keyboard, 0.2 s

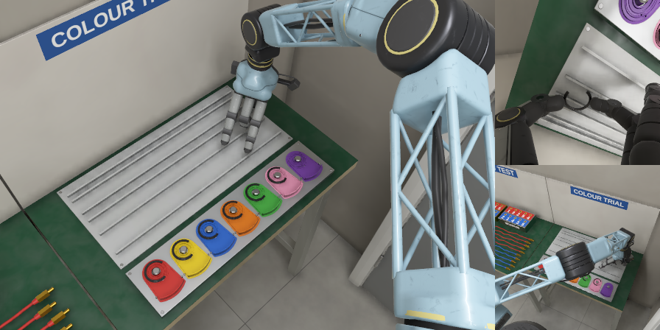R 62 916 820, -5 100 1, -32 0 -95, 41, tips 0 -33 158, 30 119 162, 0 31 160, -30 118 163. Camera 951, 5 81 58, 100 -6 0

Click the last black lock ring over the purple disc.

> d26 r1 s27 q8 x15 index 0 2 -2 ring 0 1 -1
